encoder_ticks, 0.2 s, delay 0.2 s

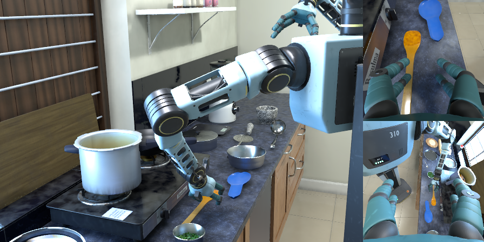R joints 84 32 -44 101 -49 99 -149, 336 -31 1409, -41 62 -67, 65 72 27, 112, tips 19 -66 131, 19 66 131, -19 66 131, -19 -66 131. L joints 34 72 -90 102 -156 -1 -60, 399 251 878, 49 -51 -71, -72 -69 0, 52, tips 19 34 131, 19 -34 131, -19 -34 131, -19 34 131. Torso joints 867. Camera -782 806 1505, 90 -35 -26, -37 -93 -3
3004,2410,1546,3195,1490,3169,357,112,19,-66,131,19,66,131,-19,66,131,-19,-66,131,2438,2871,1025,3209,270,2037,1362,52,19,34,131,19,-34,131,-19,-34,131,-19,34,131,867

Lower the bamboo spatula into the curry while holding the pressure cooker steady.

3004,2410,1546,3195,1490,3169,357,112,19,-66,131,19,66,131,-19,66,131,-19,-66,131,2607,2844,793,3091,423,1909,1254,52,19,34,131,19,-34,131,-19,-35,131,-19,34,131,867
